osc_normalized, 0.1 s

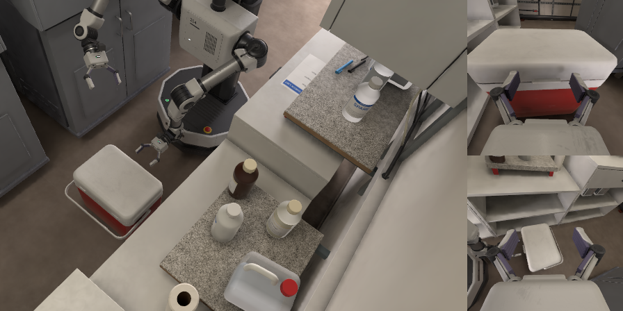R 646 -73 810, 37 82 -44, 93 -29 23, 96. L 588 57 338, 98 -8 -19, -8 -100 0, 89. Camera 1252 715 1917, -52 -17 -83, -58 79 20

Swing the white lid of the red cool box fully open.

[0.000, 0.000, 0.000, 0.000, 0.000, 0.000, -1.00, 0.033, -0.008, -0.052, 0.000, -0.046, 0.023, -0.79]
